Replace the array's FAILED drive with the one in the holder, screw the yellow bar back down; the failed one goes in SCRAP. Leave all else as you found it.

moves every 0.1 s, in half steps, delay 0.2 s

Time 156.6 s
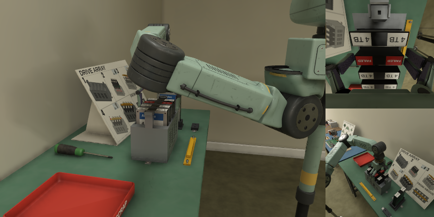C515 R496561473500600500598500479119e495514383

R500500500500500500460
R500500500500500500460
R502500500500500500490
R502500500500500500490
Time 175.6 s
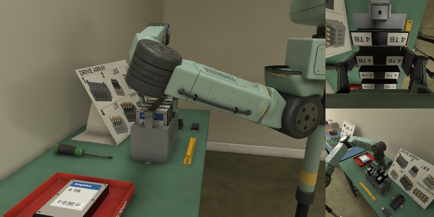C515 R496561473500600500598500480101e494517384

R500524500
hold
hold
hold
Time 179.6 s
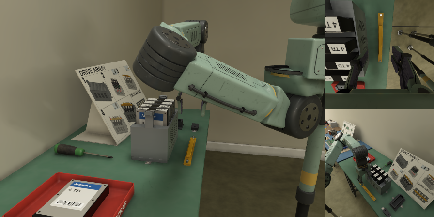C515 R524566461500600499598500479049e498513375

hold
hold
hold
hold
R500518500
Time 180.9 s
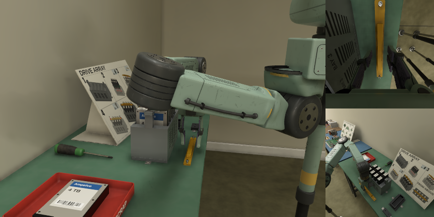C515 R524590461500600500598500479040e495523376

hold
R500500500
hold
hold
R500500500500500500460
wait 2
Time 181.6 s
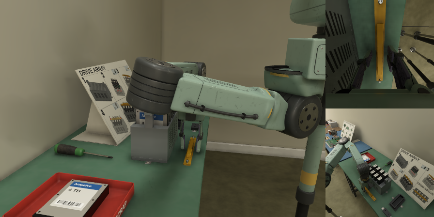C515 R524591461500600500598500479040e494524375

hold
hold
hold
hold
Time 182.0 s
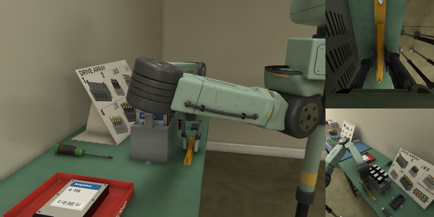C515 R524591461500600500598500479017e494524375

hold
hold
hold
hold
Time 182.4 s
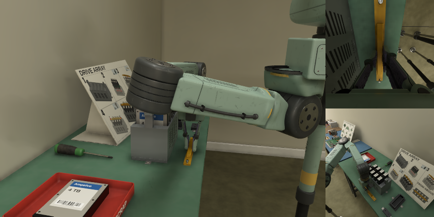C515 R524591461500600500598500479013e494524375

hold
R500486500
R500470500e502494498
R500448500
R500428500
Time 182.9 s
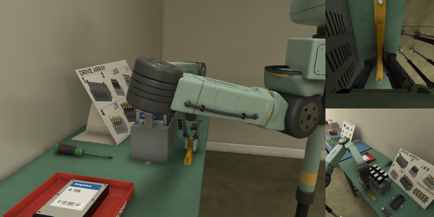C515 R524588461500600500598500479013e495523375

R500406500
R500390500
R498382500
R496380501
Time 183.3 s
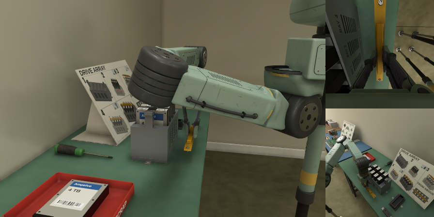C515 R524573461500600500598500479013e497516374

R483384504
R465392508
R430432516
R401470522
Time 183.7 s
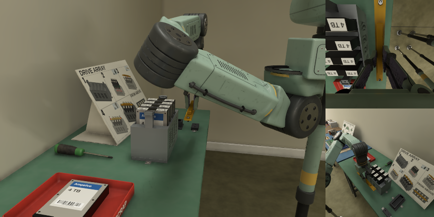C515 R521546462500600500598500479013e501507376

R392498523
R405508521
R428518515
R454524511
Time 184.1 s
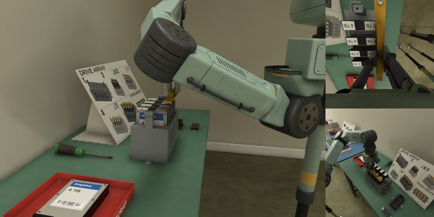C515 R501543466501600500598499479013e498509380

R475520505
hold
hold
hold
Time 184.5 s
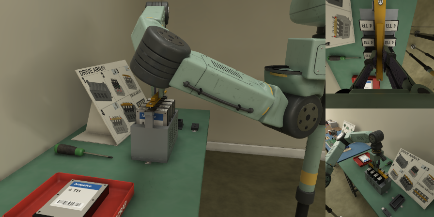C515 R495546467500600500598500479013e497511380

hold
R500506500
R500510500
R500512500
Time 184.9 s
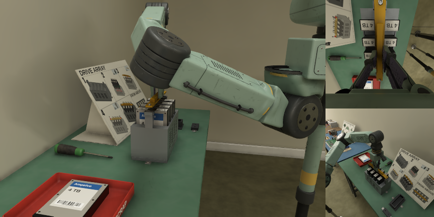C515 R495547467500600500598500479013e497512380

R500512500
R500512500
R500510500
R500506502
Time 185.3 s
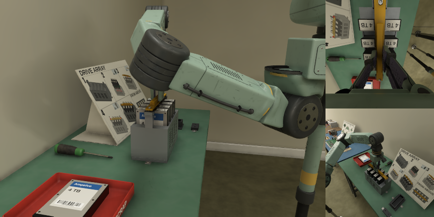C515 R495550467500600500598500479013e497513380

R500506500
hold
R500504500
hold
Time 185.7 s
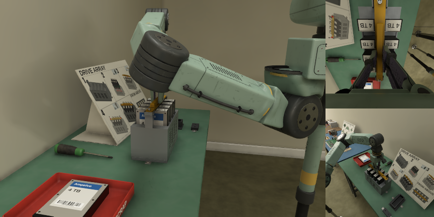C515 R495551467500600500598500479013e496513380

hold
R500500500
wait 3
R500500500500500500538
hold
hold
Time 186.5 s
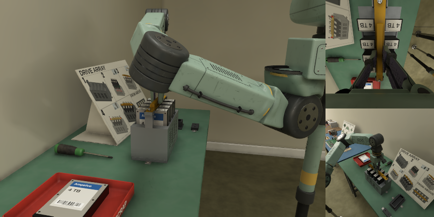C515 R495551467500600500598500479015e496513380

hold
hold
hold
hold
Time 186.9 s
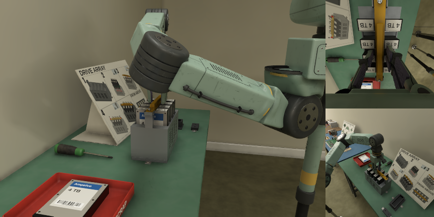C515 R495551467500600500598500479043e496513380

hold
R500494500
R500478500
R489464495500504500500
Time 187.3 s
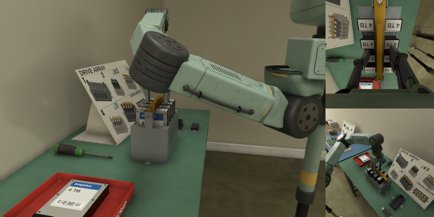C515 R495550467500600500598500479051e496513380

R462462485500512500500
R429472471500520500500
R404492464500524500500e504504482
R392508463500530500500e506500483
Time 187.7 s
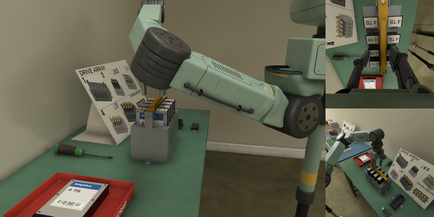C515 R485543463500600500595500470051e497513379

R391524468500540502500e497514492
R396538475500554502500e494514499
R399550482500570502500e491520505
R401558486500582502500e484530516
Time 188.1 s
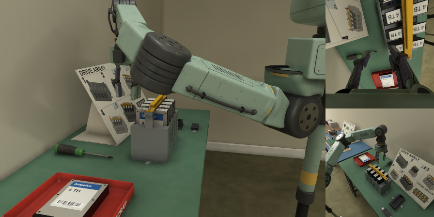C515 R466548457501600500584499446051e497515377

R399568490500586502500e483528522
R398572492500584502500e485526524
R397572489501582504500
R402570492502578502500
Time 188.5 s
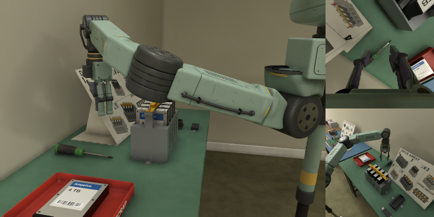C515 R443562454501600500534499406051e493520382

R410564493500572502500
R426554495500560504500
R444540497501546504500
R464528498500530502500
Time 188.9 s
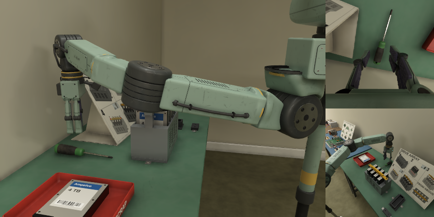C515 R426574452501600500488500401051e489528390

R482512500500514502500
R494504501
hold
R500500500500500502500
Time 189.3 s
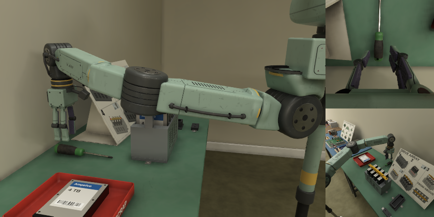C515 R422576452501600500479500402051e489530393

hold
hold
R500514502500502500500
R500530504500504500500
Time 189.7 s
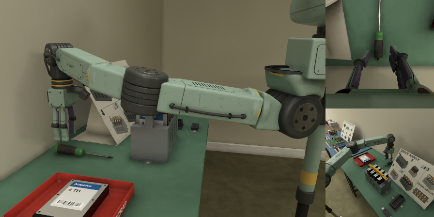C515 R422576452500600500479500402051e489530392

R499548506500504500500
R500556504500504500500
R500550502
R500540502
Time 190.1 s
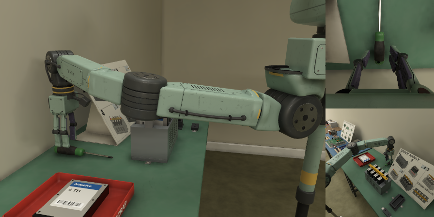C515 R422585453500600500476500403051e488534392

R500528502
R500520500
R500510500
hold
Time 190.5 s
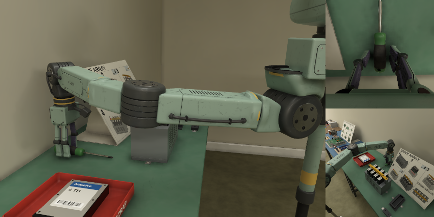C515 R422591453500600500476500403051e488537392

R500500500
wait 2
R500500500500500500460
R500500500500500500460
R500500500500500500460
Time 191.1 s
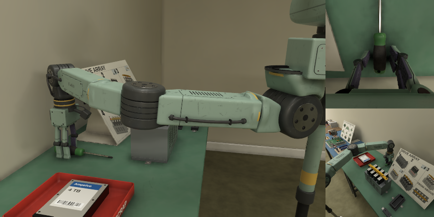C515 R422592453500600500476500403050e488538391

R500500500500500500460
R500500500500500500460
hold
hold
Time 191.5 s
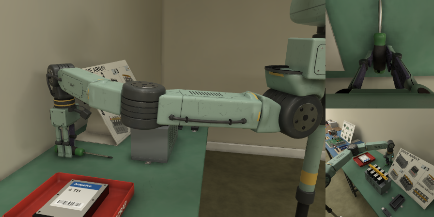C515 R422592453500600500476500403032e488538391

hold
hold
hold
R500486500500494500500
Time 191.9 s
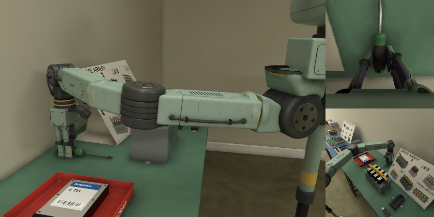C515 R422592453500600500476500403032e488538391

R500468498500486500500
R503444488500476500500
R507432475500466500500
R512438451500444500500
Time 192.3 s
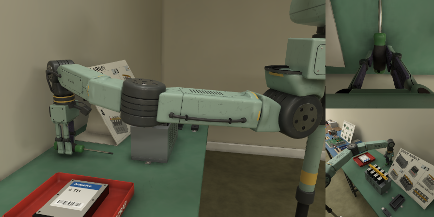C515 R423586452500600500485500401032e488535391

R519456426500424498500
R529472399500410498500
R535480383500408498500
R541480376500404498500
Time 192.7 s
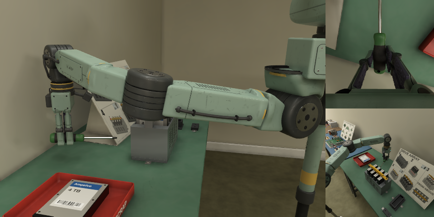C515 R427576435499600500541500409032e492529378

R547480383500406498500
R559478396496412500500
R575474411492424501500
R596468427479446505500
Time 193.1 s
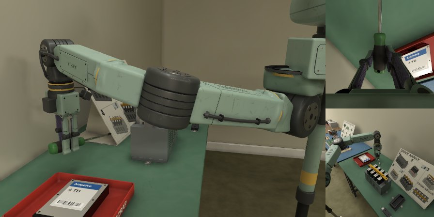C515 R436572415499600499584500445032e504525357

R612466445467472508500
R621466465461486509500e554438474
R626464477461490507500
R625464483463490508500
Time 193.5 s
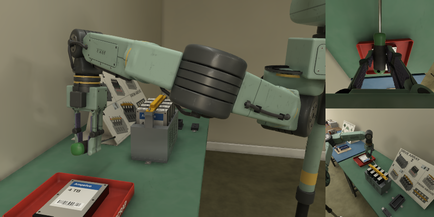C515 R461565402493597475596499471032e518514345

R625464485465490508500
R612466494467492508500
R592470505473492507500
R564478524483494504500
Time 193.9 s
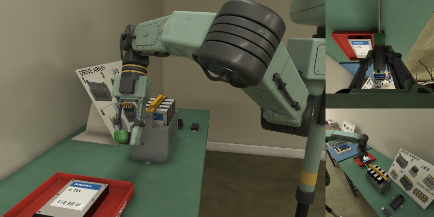C515 R485558400489587452597500478032e527501346

R538484539494498499500
R519478543504500497500
R511472542515500496500
R508468535519500494500
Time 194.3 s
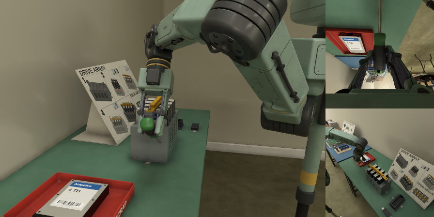C515 R492554406489585449598500479032e526494352

R506470533521502495500
R504472531519502496500
R506474531519500496500
R508476533519500494500
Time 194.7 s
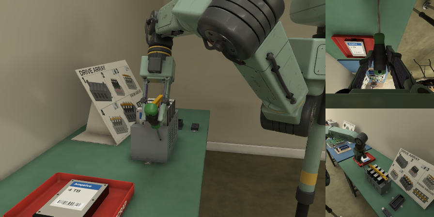C515 R494547413491591460598500479031e526495351

R508478533521500495500
R508480535521500495500
R508480535519500496500
R506482535519500496500
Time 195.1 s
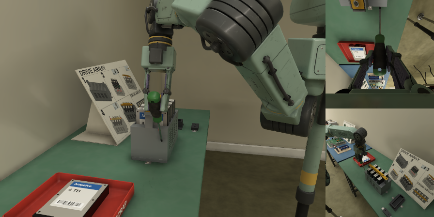C515 R495543419494595471598500479031e525496351

R508484535521500496500
R508486535521500496500
R508488537519500496500
R507492539519500496500
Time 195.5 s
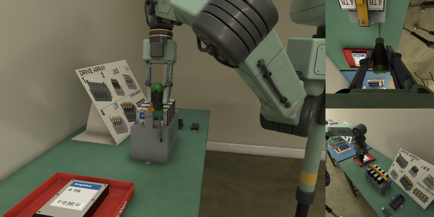C515 R497540427497599484598500479031e524497352

R507494539519500496500
R507496539521500495500
R508496537519500494500
R507498525515500496500
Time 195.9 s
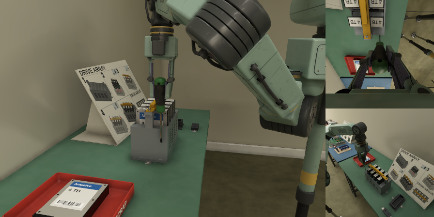C515 R498538435499600496598500479031e521499353

R503498506
R497496488
R495488473
R503464462
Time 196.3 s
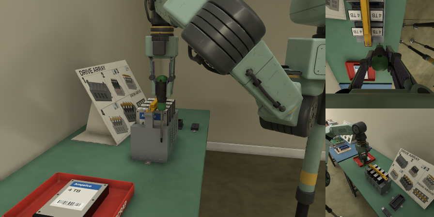C515 R498538436501600501598500479031e521501352

R513444459
R513456473
R505482491
hold
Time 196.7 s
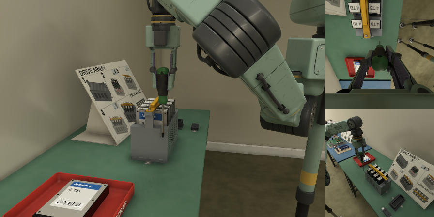C515 R500529429500600501598500479031e525500348

hold
hold
R500484500500460502500e514480504
R498470500500418500500e521468507
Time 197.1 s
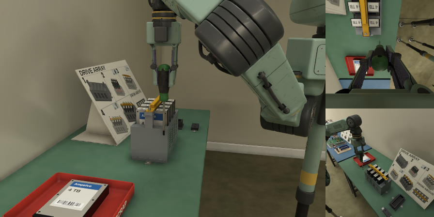C515 R500529429501600500598499479031e525500348

R498460500500394500500e515472510
R496460500500390500500e503486512
R496460501500390500500e503486512
R498460502502388498500e506482513
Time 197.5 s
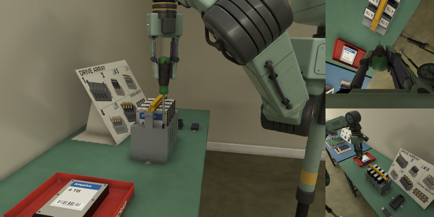C515 R499522429500600501585500553031e528495350

R495464505502390498500e510476513
R493470507500388498500e500482516
R488476513500390498500e486494518
R486480516500390500500e477500521
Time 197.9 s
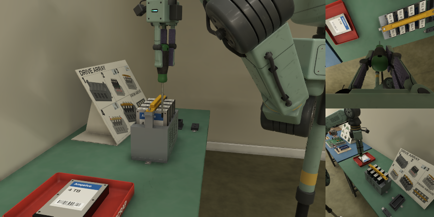C515 R498514430500600501523499597031e529491353

R481484522502388498500e475502525
R479490526502386498500e473502527
R476496527500390498500e473502527
R474500529500392498500e472502529
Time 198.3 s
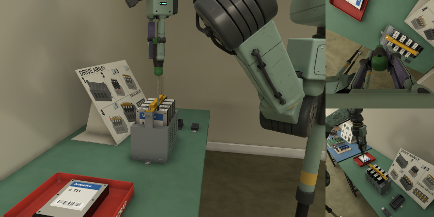C515 R494512435499600502447498585031e524491357

R476500529502396498500e475502527
R481500526502412498500e481502522
R488500515502446498500e488502513
R495500505
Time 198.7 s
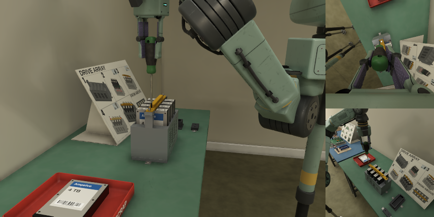C515 R490512440499600503408499538031e519491363

hold
R500498500500500502500
hold
hold
